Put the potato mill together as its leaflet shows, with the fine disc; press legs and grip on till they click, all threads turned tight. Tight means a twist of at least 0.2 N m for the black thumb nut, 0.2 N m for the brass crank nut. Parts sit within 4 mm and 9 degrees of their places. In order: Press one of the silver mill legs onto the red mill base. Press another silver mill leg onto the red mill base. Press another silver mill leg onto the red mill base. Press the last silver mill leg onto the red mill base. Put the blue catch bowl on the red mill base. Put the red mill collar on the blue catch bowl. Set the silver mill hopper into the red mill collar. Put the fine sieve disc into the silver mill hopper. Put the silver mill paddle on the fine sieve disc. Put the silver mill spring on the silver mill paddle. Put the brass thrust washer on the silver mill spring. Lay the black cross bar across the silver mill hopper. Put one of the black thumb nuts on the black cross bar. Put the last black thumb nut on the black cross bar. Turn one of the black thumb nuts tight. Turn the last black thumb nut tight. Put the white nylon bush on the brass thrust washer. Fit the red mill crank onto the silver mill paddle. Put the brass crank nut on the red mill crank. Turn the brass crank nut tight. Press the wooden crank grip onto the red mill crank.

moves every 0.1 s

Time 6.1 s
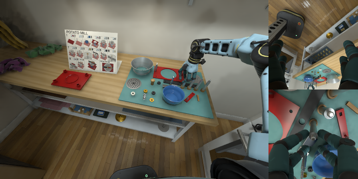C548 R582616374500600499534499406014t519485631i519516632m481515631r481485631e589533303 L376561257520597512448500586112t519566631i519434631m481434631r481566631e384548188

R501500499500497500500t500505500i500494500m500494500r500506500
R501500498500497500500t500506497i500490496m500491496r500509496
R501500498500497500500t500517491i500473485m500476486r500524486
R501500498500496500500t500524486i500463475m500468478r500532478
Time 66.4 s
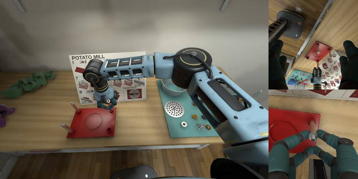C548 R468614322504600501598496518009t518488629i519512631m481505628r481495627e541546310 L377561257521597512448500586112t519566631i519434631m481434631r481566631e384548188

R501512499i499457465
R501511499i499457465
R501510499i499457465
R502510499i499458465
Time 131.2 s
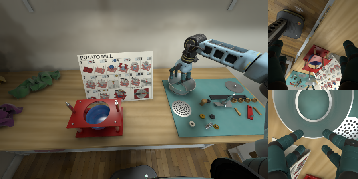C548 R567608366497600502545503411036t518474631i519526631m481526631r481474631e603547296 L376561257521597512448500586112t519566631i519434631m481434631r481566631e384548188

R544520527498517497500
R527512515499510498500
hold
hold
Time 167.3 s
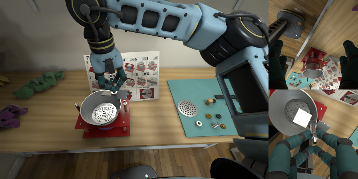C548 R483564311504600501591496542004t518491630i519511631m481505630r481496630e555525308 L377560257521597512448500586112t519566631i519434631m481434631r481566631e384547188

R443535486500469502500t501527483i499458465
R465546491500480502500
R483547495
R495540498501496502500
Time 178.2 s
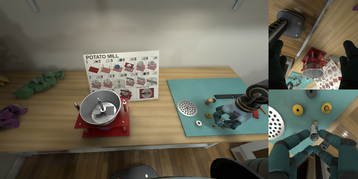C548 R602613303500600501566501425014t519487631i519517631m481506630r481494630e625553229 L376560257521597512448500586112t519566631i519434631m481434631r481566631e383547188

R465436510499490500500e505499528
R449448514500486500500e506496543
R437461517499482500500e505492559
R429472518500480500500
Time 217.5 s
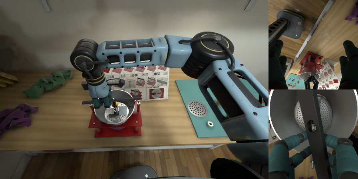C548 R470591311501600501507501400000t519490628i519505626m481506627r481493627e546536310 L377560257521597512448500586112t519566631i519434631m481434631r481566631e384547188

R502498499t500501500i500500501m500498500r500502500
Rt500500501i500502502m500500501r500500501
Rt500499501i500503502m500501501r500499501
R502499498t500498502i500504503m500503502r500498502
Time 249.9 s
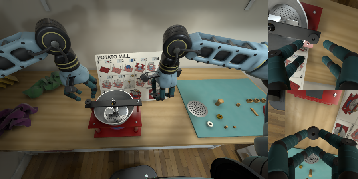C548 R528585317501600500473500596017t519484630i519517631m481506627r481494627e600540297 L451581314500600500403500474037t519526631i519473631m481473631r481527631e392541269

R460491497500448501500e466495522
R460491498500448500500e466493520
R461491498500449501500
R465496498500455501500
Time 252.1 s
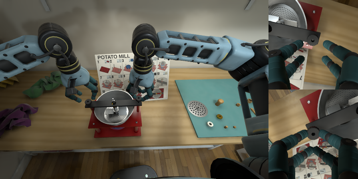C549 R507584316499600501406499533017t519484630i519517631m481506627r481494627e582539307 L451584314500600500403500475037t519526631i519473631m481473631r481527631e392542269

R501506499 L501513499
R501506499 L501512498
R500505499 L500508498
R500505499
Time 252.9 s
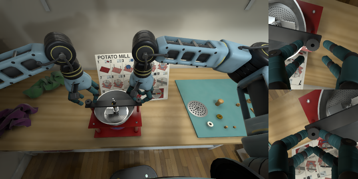C548 R507588317499600501406499533017t519484630i519517631m481506627r481494627e583541307 L451588314500600500403500475037t519526631i519473631m481473631r481527631e391544268

hold
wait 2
R501501499500501500500 L501500500500501500500t500489501i500513500m500513500r500487500
R501501499500503500500 L502500500500502500500
L502500500500503500500t500489500r500488500
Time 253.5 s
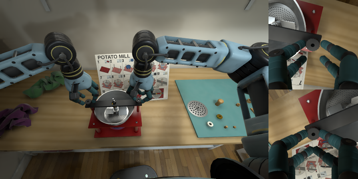C548 R507588317499600501406499534017t519484630i519517631m481506627r481494627e583541307 L451588314500600500403500475027t519521631i519478632m481478632r481522632e391544269

R501501499500504500500 L502499500500504500500t500497498i500507497m500507497r500494497
L501499499500504500500t500492496i500514494m500512495r500488495
R502501499500504500500 L501499499501504500500t500486493i500522489m500518490r500482490
R502501499501504500500 L501499499501503500500i500522490m500516492
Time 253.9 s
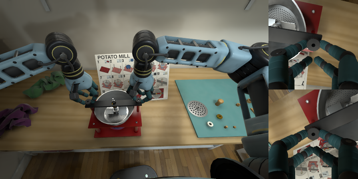C548 R507588316499600501408499538017t519484630i519517631m481506627r481494627e583541307 L452588314500600500402500480018t519517631i519483631m481493627r481507627e391545269

R502501498501508500500 L502499499500507500500t500484494i500524490m500512494r500488494
R504501496501526500500 L505499499500526500500
R507502494500548500500e505495497 L508499499500549500500
R507501491500565500500e505493497 L511499497500565500500t500485494i500524489
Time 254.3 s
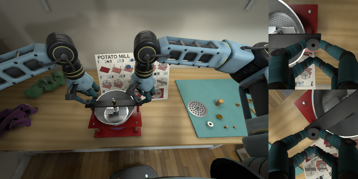C548 R508588316499600502416498554017t519484630i519517631m481506627r481494627e584540307 L453589314500600500400500497017t519517630i519483631m481494627r481506627e392545269

R506501489500571500500e504493497 L511499495500571500500
R504501488500573500500e502493498 L510499493500572500500
R502501488500573500500e499494499 L508499491500573500500
R499501488500573500500e497493500 L506499490500573500500
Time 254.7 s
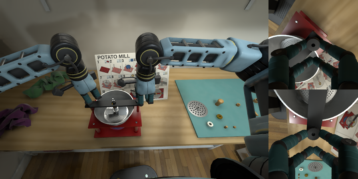C548 R510588312500600502494498600017t519484630i519517631m481506627r481494627e585538306 L456589313500600500440500580017t519517630i519483631m481494627r481506627e393546271

R497501488500573500500e496492500 L504499489501573500500
R494501489500573500500e493492501 L502499488501573500500
R492501491500573500500e491493502 L499499488501573500500
R491501493500573500500e490492502 L497499489500573501500
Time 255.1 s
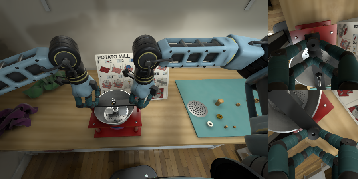C548 R508588309501600501572498569017t519484630i519517631m481506627r481494627e583535306 L457588309501600500523499597017t519516630i519483631m481494627r481506627e392547270

R490501495500573500500e489491502 L495499490500572501500
R489501497500573500500e489491502 L493499492500573500500
R489501500499573500500e489490501 L491499493500573500500
R489501503500573500500 L490499495500573500500
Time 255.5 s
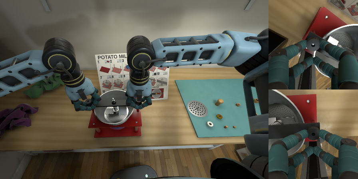C548 R505588308502600500599498490017t519484630i519517631m481506627r481494627e580532307 L455589306501600500589500546017t519516630i519483631m481494627r481506627e390548268

R490501505500573501500 L490499497500573500500
R492501507500573501500 L490499500500573500500
R494501508500572501500i500476489 L490499502500573500500
R496501510500573500500e495490498 L491499505500573500500e497500496
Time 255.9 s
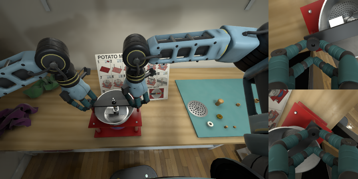C548 R501588310500600499557499418017t519484630i519517631m481506627r481494627e578529306 L451589306500600499592500461017t519516630i519483631m481494627r481506627e389550266

R498501510500573500500e496488497 L493498507500573500500
R501501511500573500500 L495498508501573500500
R503501510500573501500 L497499509501573500500
R506501510500573501500 L499499510500573500500
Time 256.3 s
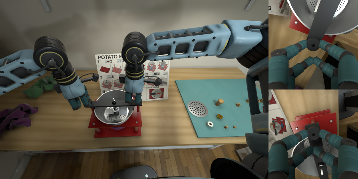C548 R501588314500600499474499403017t519484630i519517631m481506627r481494627e577525305 L449589308500600500529500404017t519516630i519483631m481494627r481506627e388550265

R508501508501573501500 L501498510500573500500
R510501506501573500500 L504498510500573500500
R510501504500569500500e504488493 L506499509500569500500
R508501502500549500500 L505499505500549500500
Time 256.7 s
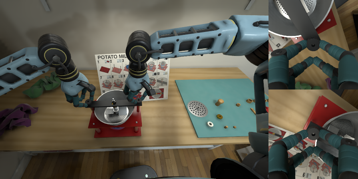C549 R503588316499600500415499447017t519484630i519517630m481506627r481494627e579521303 L449589312500600500455500411017t519517630i519483631m481494627r481506627e390551267

hold
hold
L501498499
hold
hold
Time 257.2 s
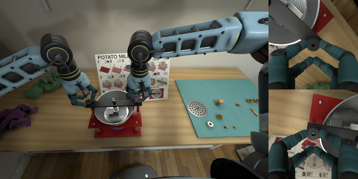C549 R504588317499600500403499477017t519484630i519517630m481506627r481494627e579520302 L449589313500600500429500429017t519516630i519483631m481494627r481506627e391552268

hold
hold
L501497499
R501501499
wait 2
R497501498500477500500t500507498i500488496m500495498r500505498 L499498496500478500500t500493498i500513495m500506498r500494498
R494501496500452500500t500499500i500499500m500501500r500501500 L497498492500455500500t500501500i500501500m500501500r500501500
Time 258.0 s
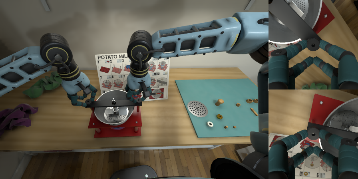C549 R504588317499600500404499472017t519484630i519517630m481506627r481494627e579520302 L449588313500600500433500425017t519517631i519483631m481494627r481506627e390551268

R492501493500434500500t500498500i500502500m500502500r500498500 L497498489500437500500t500502500i500498500m500498500r500502500e494496494
R493501491500428500500t500496500i500504500m500504500r500496500 L498498488500432500500t500504500i500496500m500496500r500504500
R494501490500427501500t500493500i500507500m500510501r500489501 L500499488500431500500t500507500i500493499m500489501r500510501
R496500489500427501500t500492501i500507500m500513503r500487503e497510505 L502499489500432500500t500507500i500493499m500487502r500513502
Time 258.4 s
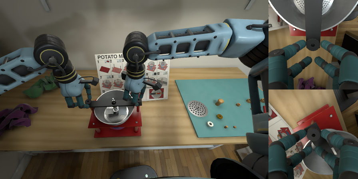C548 R501588314499600499465499406029t519478630i519523631m481512628r481488628e577524305 L448588309499600500515500401029t519523631i519478631m481488628r481512628e388550265

R498499488500427500500t500496500i500503500m500512503r500488503e498508504 L504499490500432499500t500503500i500496499m500488503r500512503
R501499488500427500500t500499500m500509502r500491502e499509504 L506500490500432499500i500499500m500491502r500509502
R503499488500427500500i500499500m500505501r500495501e503509503 L508500491500431499500
R505500489500427500500m500503501r500497501 L510500492500431500500r500503501
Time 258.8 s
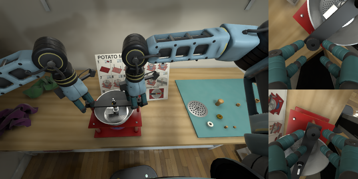C548 R501588311500600498540498408034t519475631i519525631m481522630r481478630e577528306 L450588306500600500576500435033t519525631i519475631m481478630r481522630e388550265

R508500491500427500500m500502501r500498501 L511499495500431500500m500498501
R510500492500427500500 L511499497500432500500
R511500494500428500500 L511499499500432500500
R511500496500428500500e510509499 L511500501500431500500e506495509
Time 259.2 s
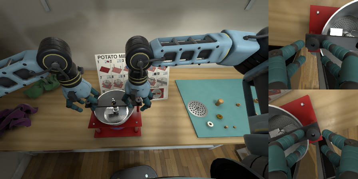C548 R504588308501600499596498472033t519475631i519525631m481524631r481476631e579531306 L453588305500600500599500511033t519525631i519475631m481476631r481524631e389549267

R512500499500428500500e510509499 L510500503500431500500e508494507
R512500501500427500500e509509499 L509499505500431500500e508494506
R511499503500427500500e508510499 L508499507500432500500
R509500505500427500500e508509499 L506499508500432500500
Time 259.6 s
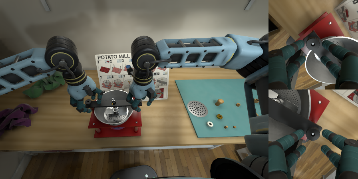C548 R508588309502600501577498564033t519475631i519525631m481524631r481476631e583535306 L457588308500600500551500586033t519525631i519475631m481476631r481524631e392547269

R507500507500427500500 L504500509500432500500
R506500509500427500500 L502500509500431500500
R504499510500427499500 L499500509501431500500
R501499510500428499500 L497499509501431500500
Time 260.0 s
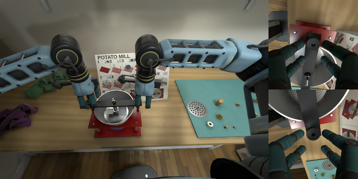C549 R510588312501600501500499600033t519475631i519525631m481524631r481476631e585538306 L457588311500600500471500596033t519525631i519475631m481476631r481524631e393546271

R498499510500428500500e497506502 L495499508501432500500
R496500509500427500500e497505502 L494499507500432500500
R494500508500427500500e494504503 L492500506500432500500
R493500507501431500500 L491500504500431500500
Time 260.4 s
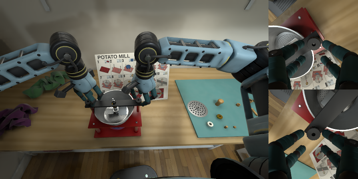C549 R509588315500600501431499573033t519475631i519525631m481524631r481476631e584540306 L455588314500600500415500553033t519525631i519475631m481476631r481524631e393545271

R494500504500451500500 L490500502500431500500
L490499499500435500500
R500499499500492500500 L493499499500455500500e496495495
L496499498500477500500e498495497
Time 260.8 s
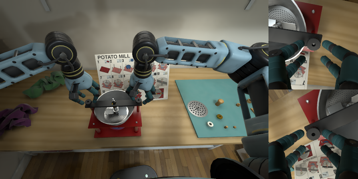C549 R507588316499600501407499537033t519475631i519525631m481524631r481476631e583541307 L452588314500600500403500478033t519525631i519475631m481476631r481524631e392544269

R501499499 Le499499499
hold
hold
L501500499500500500500
hold
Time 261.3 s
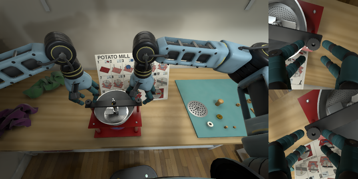C549 R507589317499600501407499537033t519475631i519525631m481524631r481476631e583541307 L452588314500600500403500474033t519525631i519475631m481476631r481524631e391544268

hold
R500499498500501500500t500505500i500494500m500494500r500506500 L500500499500501500500t500494500i500506500m500506500r500494500
R500499498500502500500t500511500i500488500m500489500r500511500 L500500499500502500500t500497500i500502500m500503500r500498500
R500499498500503500500t500509500i500492500m500492500r500508500 L500500499500503500500t500494498i500510497m500510497r500490497
R500499498500504500500t500503499i500494498m500493498r500507498 L501499499500504500500t500495500i500505500m500506500r500495500
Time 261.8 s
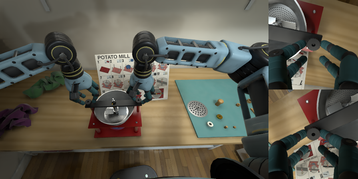C549 R507588316499600501408499539021t519482631i519519632m481517631r481484631e583541307 L452588314500600500403500476025t519520631i519479631m481480631r481520631e391544269

R500500499500504500500t500506497i500487494m500488495r500511495 L501499499500504500500
R501500499500504500500t500512494i500479490m500482491r500518491 L501499498501504500500t500503501i500498501m500503501r500498501
R501500499501503500500m500484492r500516492 L501500498501503500500t500499500i500501500m500501500
R502499498501507500500t500514495i500479491m500488494r500512494 L502500499500507500500t500494498i500510497m500508497r500492497
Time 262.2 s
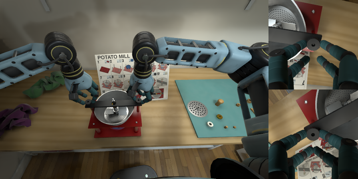C549 R507589316500600501410499543018t519483630i519517630m481506626r481494626e583541307 L452588314500600500402500481023t519520631i519481631m481485631r481515631e391544268

R504499496500526500500 L505500499500526500500t500487495i500519493m500516493r500484493
R506499493500548501500i500478491 L508499499500549500500t500484494i500523490m500520490r500480490
R507499491500564501500e504495497 L510499497500565500500m500515492r500486493
R506499489500570500500e504492497 L511499495500571500500i500523490m500512494r500488495
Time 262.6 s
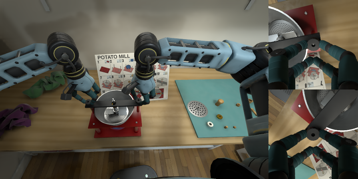C549 R509588315500600502438498578018t519483630i519517630m481505626r481494626e585540306 L454588314500600500404500527017t519517630i519483631m481495627r481506627e392545270

R503499488500572500500e502492498 L510499492500572500500
R501499487500572500500e500493499 L508499491501573500500
R499499487500572500500e499491499 L506499489501573500500
R496499488500572500500 L504499488500573500500
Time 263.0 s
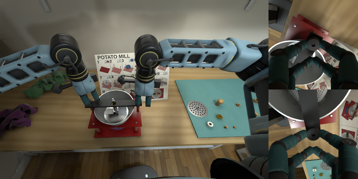C549 R509588311501600502519498598018t519483630i519517631m481505626r481494626e585537306 L457588311500600500458500591017t519517630i519483631m481494627r481506628e393546270

R494499489500572500500 L502499488500573500500
R492499490500571501500 L500499488500573500500e496500496
R491499492500571501500 L497499488500572500500e494501494
R490499494500571500500 L495499489500572500500e493502493
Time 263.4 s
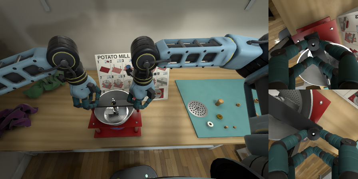C549 R507588308502600500587498550018t519484630i519517631m481505626r481494626e583534306 L457588308500600500543500590017t519517630i519483631m481494628r481506628e392547269

R489499497500572500500 L493499491500573500500e493505493
R488499499501572500500 L491499492500573500500e494503493
R489499502501572500500 L490499494500573500500
R490499504501572501500 L490499497500573500500
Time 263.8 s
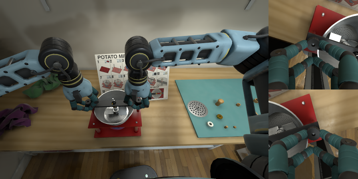C549 R503588308502600499594498467018t519484630i519517631m481505626r481494626e579531306 L454588305500600500597500526017t519517630i519483631m481494628r481506628e389548267

R492499506500572501500e493489499 L490499499500573500500
R493499508500571500500 L490499501501573500500
R495499509500571500500 L491499504501573500500
R498499510501571500500 L492499506500573500500
